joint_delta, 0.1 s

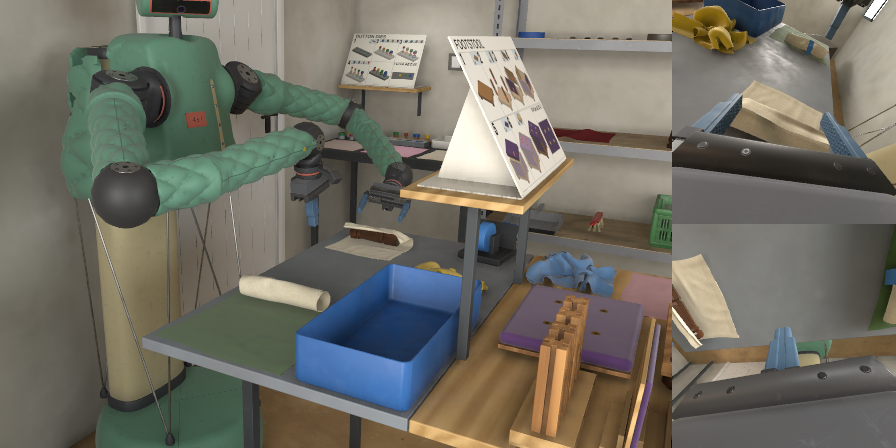R joints 73 46 -81 133 80 -85 85, 544 -79 933, 0 17 -98, 0 -98 -17, 0. L joints 45 74 -70 121 -37 33 -79, 590 228 886, 13 -93 -33, -98 -17 11, 110. Torso joints 662. Base. Camera 1311 -1423 1385, -44 85 -28, 88 47 2

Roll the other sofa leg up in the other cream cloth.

R500500500500500500500501 L456484536472567557386499 B500500500
